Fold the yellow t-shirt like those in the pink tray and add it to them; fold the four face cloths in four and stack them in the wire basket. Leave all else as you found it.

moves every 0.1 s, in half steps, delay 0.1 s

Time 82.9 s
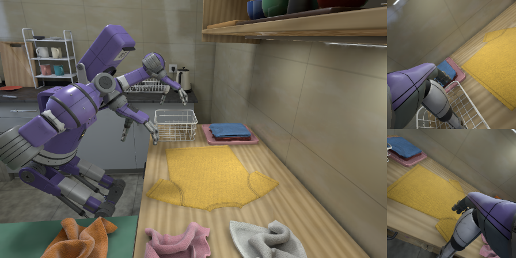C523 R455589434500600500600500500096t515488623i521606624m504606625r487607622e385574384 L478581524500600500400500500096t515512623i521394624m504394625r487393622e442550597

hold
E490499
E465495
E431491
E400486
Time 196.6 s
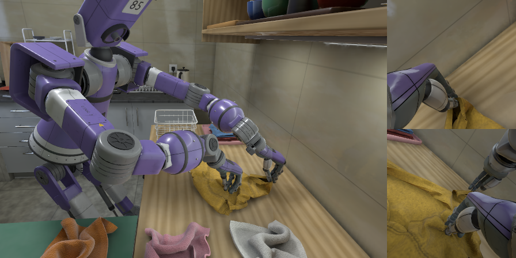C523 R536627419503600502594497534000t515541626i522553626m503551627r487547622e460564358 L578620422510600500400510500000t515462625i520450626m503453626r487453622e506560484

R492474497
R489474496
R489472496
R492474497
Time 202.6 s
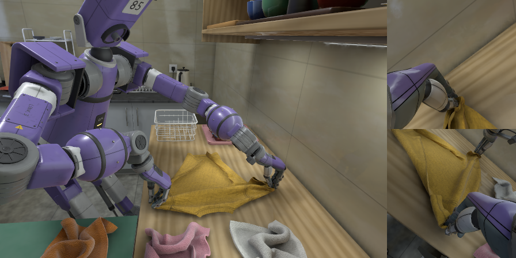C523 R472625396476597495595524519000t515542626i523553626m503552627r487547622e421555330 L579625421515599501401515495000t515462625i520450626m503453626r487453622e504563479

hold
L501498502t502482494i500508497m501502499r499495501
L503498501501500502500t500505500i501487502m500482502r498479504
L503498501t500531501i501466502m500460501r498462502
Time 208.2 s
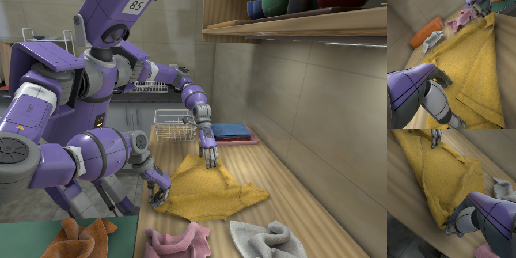C523 R472625396476597495595525519000t515542626i523553626m503552627r487547622e422556331 L518629468501600500469501595083t515502624i521404625m504405625r488403621e483553554

L498502514
L495502518
L496502520
L494502521t500501500
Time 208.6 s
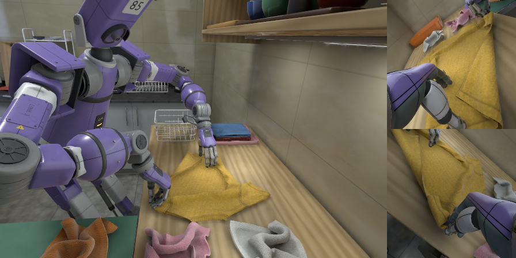C523 R472625396476597495595525519000t515542626i523553626m503552627r487547622e422556331 L517629472500600500469500595084t515502624i521404625m504403625r488403621e481551556

L495502522
L497502521
L497502521m500502500
L497502521
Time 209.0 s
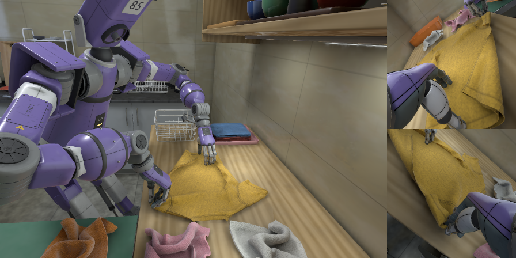C523 R472625396476597495595525519000t515542626i523553626m503552627r487547622e422556331 L516629476500600500469500595084t515502624i521404625m504403625r488403621e478550558

L496502520t499501500
L496502520
L497502517m500503500
L499502512
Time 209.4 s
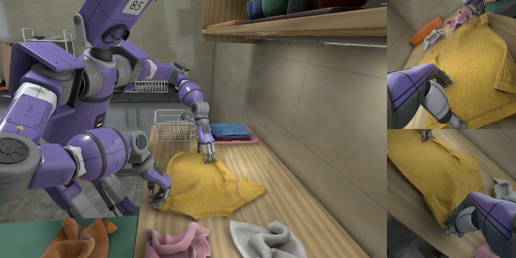C523 R472625396476597495595525519000t515542626i523553626m503552627r487547622e422556331 L516629480500600500469500595084t515503625i521404625m504403625r488403621e476549560

L501502506
Lm500503501
Lt499500499
hold
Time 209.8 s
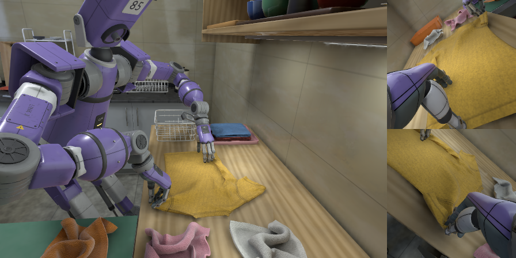C523 R472625396476597495595525519000t515542626i523553626m503552627r487547622e422556331 L515629481500600500469500595084t515503625i521404625m504403625r488403621e475548561

hold
L501498497
L503492496
L511492495t500500501m500503500
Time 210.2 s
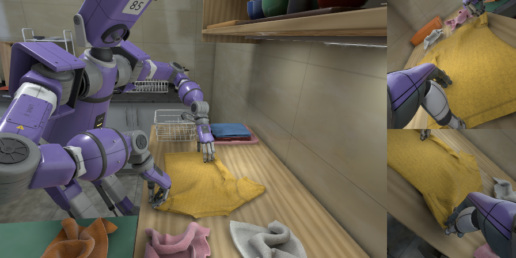C523 R472625396476597495595525519000t515542626i523553626m503552627r487547622e422556331 L515629480500600500469500595083t514502624i521404625m504405626r488403621e475548561

L521494497t501500501m500500499
L530498498m500498499e515498490
L537500502m500498500e520498486
L541500502
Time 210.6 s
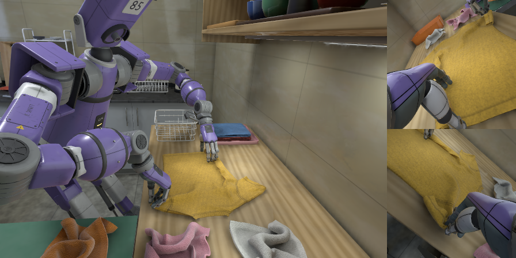C523 R472625396476597495595525519000t515542626i523553626m503552627r487547622e422556331 L520628480500600500469500595083t515503625i521404625m504405625r488403621e477548559

L546500502
L548500503
L546500504
L546500504
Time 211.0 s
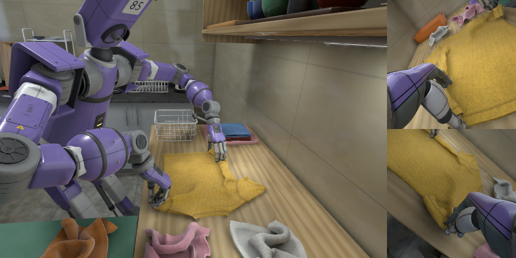C523 R472625396476597495595525519000t515542626i523553626m503552627r487547622e422556331 L530628481500600500469500595083t515502625i521404625m504404625r488403621e481549556

L547500506
L546500507
L546500508
L546502508
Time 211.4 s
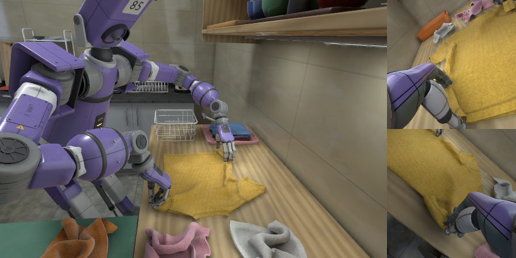C523 R472625396476597495595525519000t515542626i523553626m503552627r487547622e422556331 L541628482500600500469500595083t515502625i521404625m504404625r488403621e486551551

L545500509
L545500509
L544498507
L542492508
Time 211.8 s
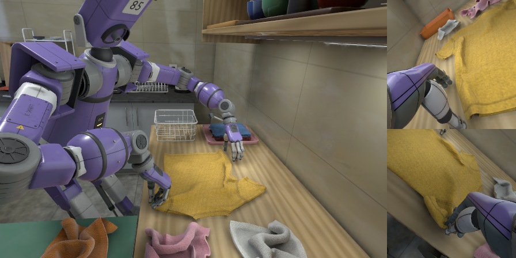C523 R472625396476597495595525519000t515542626i523553626m503551627r487547622e422556331 L551628484500600500469500595083t515502625i521404625m504404625r488403621e489554547

L537480507
L525472506
L518468505e504480500
L511468504
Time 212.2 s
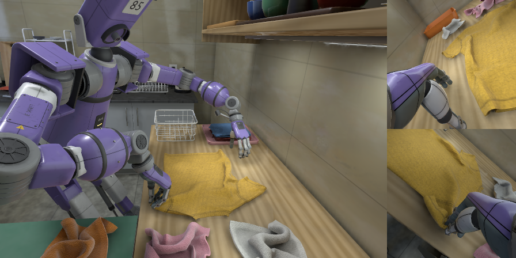C523 R472625396476597495595525519000t515542626i523553626m503551627r487547622e422556331 L557623485500600500469500595083t515502625i521404625m504404625r488403621e492552545

L507472501
L504478500
L503484501
hold
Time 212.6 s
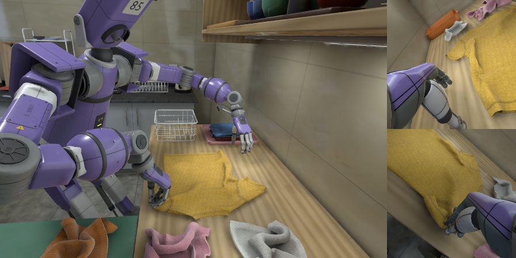C523 R472625396476597495595525519000t515542626i523553626m503551627r487547622e422556330 L558618485500600500468500595083t515502625i521404625m504404625r488403621e492550545

L502496499
hold
hold
L498500492
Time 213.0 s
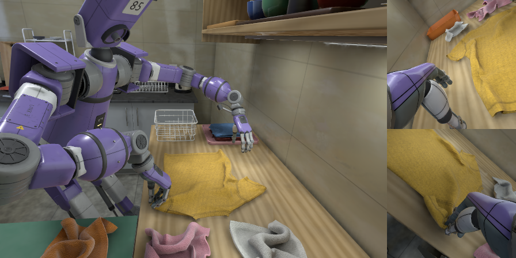C523 R472625396476597495595525519000t515542626i523553626m503551627r487547622e422556330 L558617485500600500468500595083t515502625i521404625m504404625r488403621e492550545

L498500483
L498500474
L498502468500498500500
L495502458
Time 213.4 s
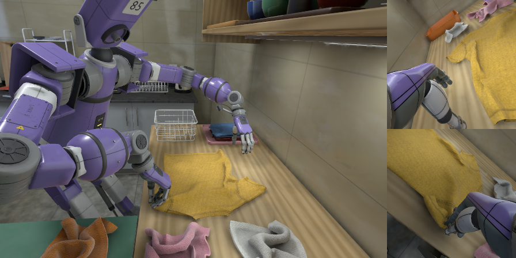C523 R472625396476597495595525519000t515542626i523553626m503551627r487547622e422556330 L558617481500600500468500595083t515502625i521404625m504404625r488403621e493550544

L493500450500498500500
L491500446500498500500
L491502449500496500500
L490504447
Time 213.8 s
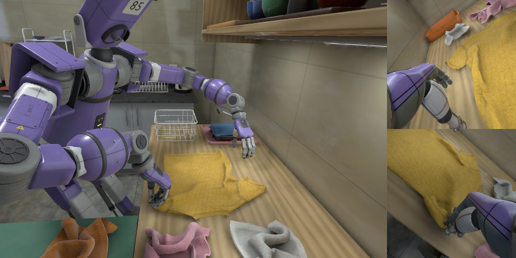C523 R472625396476597495595525519000t515542626i523553626m503551627r487547622e422556330 L556617471500600500467500594083t515502625i521404625m504404625r488403621e495551540

L491502449e515496477
L490502447500498500500
L489504445
L486510449500498500500
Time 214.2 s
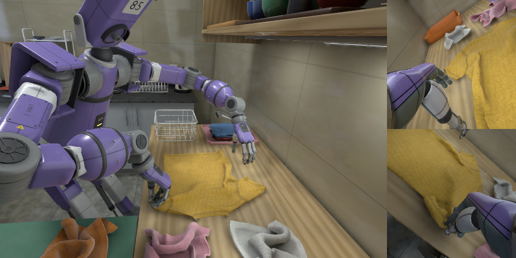C523 R472625396476597495595525519000t515542626i523553626m503551627r487547622e422555331 L554618460500600500465500594083t515502625i521404625m504404625r488403621e499550536

L488512453499498498500
L487520455
L486530462
L491536478
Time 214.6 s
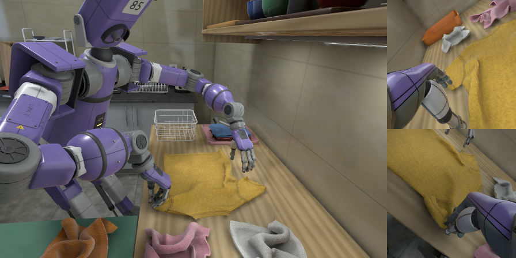C523 R472625396476597495595525519000t515542626i523553626m503551627r487547622e422556331 L551622449500600500464500593083t515502625i521404625m504404625r488403621e502553529

L496536491
L501528497e502508490
L501522502
L504510500
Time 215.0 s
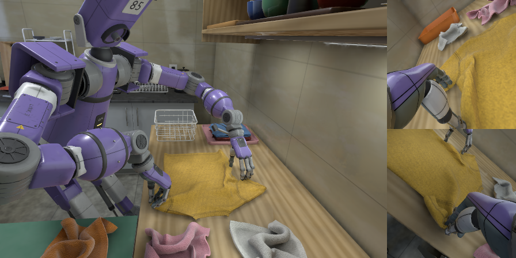C523 R472625396476597495595525519000t515542626i523553626m503551627r487547622e422556331 L551628448500600500464500593083t515502625i521404625m504404625r488403621e502555527

L507504501
L517502503
L522502505
L522500505
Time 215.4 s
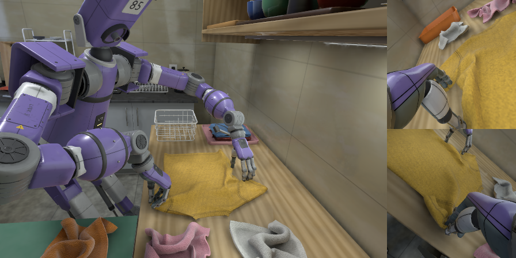C523 R472625396476597495595525519000t515542626i523553626m503551627r487547622e422555331 L553629448500600500464500593083t515503625i521404625m504404625r488403621e502556526

L522500505m500499500
L524502504
L524502504
L524500504m499500500
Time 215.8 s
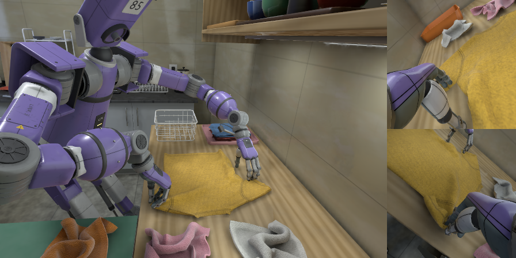C523 R472625396476597495595525519000t515542626i523553626m503552627r487547622e422555331 L558629449500600500464500593084t515503625i521404625m505404625r488403621e503557523

L522500505
L520500504
L515498504
L508490503
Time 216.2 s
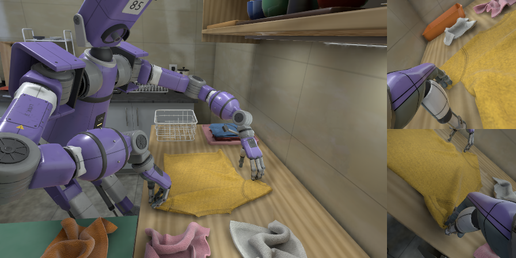C523 R472625396476597495595525519000t515542626i523553626m503552627r487547622e422555331 L562629450500600500464500593084t515503625i521404625m504404625r488403621e504558520

L502476499
L499464498500496500500
L497460499500492500500e503470516
L498472501500492500500
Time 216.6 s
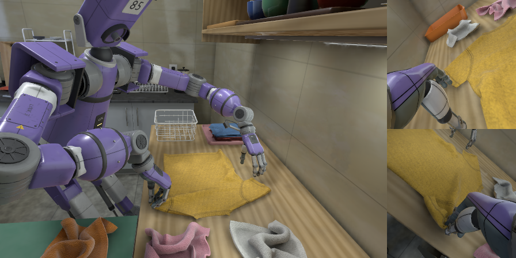C523 R472625396476597495595525519000t515542626i523553626m503551627r487547622e422556331 L562623450500600500461500592084t515503625i521404625m504404625r488403621e504554522

hold
hold
L500500500
L496496500t500498500i500503500m500503500r500503500
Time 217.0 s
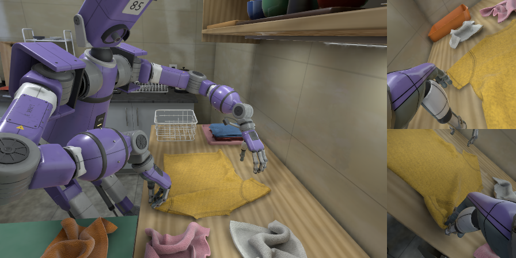C523 R472625396476597495595525519000t515542626i523553626m503551627r487547622e422556331 L562621450500600500460500592084t515503625i521404625m504404625r488403621e504553523

L483476497500490500500t500493500i500509500m500509500r500509500
L466454494500478500500t500489500i500513500m500512500r500513500
L449450492500472500500t500490500i500512500m500512500r500512500
L437456491500470500500t500490500i500512500m500512500r500512500
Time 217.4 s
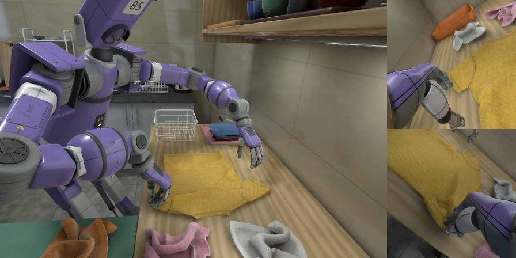C523 R472625396476597495595525519000t515542626i523553626m503551627r487547622e422556331 L557615449501600500451500587065t515494625i521415625m504414625r488414621e504549527

L437474491499470503500t500491500i500512500m500512500r500512500
L439486490499470503500t500491500i500505500m500505500r500505500
L442496491501470502500t500491500i500504500m500505500r500504500
L442500491500470500500t500498500i500503500m500502500r500502500
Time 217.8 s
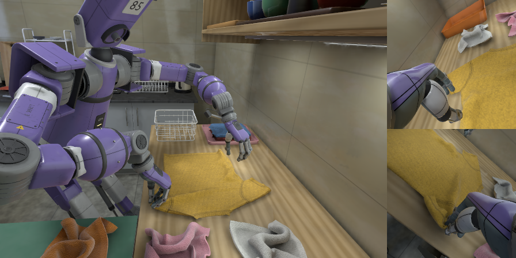C523 R472625396476597495595525519000t515542626i523553626m503551627r487547622e422556331 L544610447500600500433500574042t515483625i521427625m504426625r488426621e501545533

L442502491500470500500t500500499i500502500
L439500490500470500500t500498499i500501500e502508495
L437500489498470501500t500489498i500504499m500503499
L437500489498470501500t500499500i500499500m500501500
